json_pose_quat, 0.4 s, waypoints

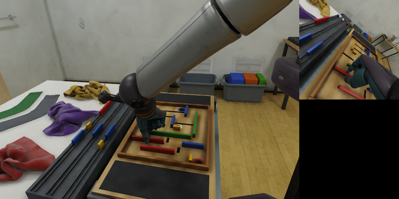R 532 -70 83, 2 4 -100, -38 -92 -4, 2, tips 15 34 125, 16 57 126, 6 44 68, -10 41 60, -22 40 54. Base. Camera 561 451 481, -7 -89 -45, -99 11 -6
{"arm": {"position": [0.532, -0.070, 0.083], "rotation": [0.020, -0.981, 0.194, -0.009], "gripper": 0.002, "thumb": [0.015, 0.034, 0.125], "index": [0.016, 0.057, 0.126], "middle": [0.006, 0.044, 0.068], "ring": [-0.010, 0.041, 0.060], "little": [-0.022, 0.040, 0.054]}, "base": [0.000, 0.000, 0.000]}

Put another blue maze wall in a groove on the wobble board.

{"arm": {"position": [0.545, -0.074, 0.113], "rotation": [0.020, -0.990, 0.141, -0.007], "gripper": 0.012, "thumb": [0.015, 0.028, 0.124], "index": [0.015, 0.066, 0.126], "middle": [0.006, 0.044, 0.071], "ring": [-0.010, 0.041, 0.063], "little": [-0.022, 0.040, 0.057]}}
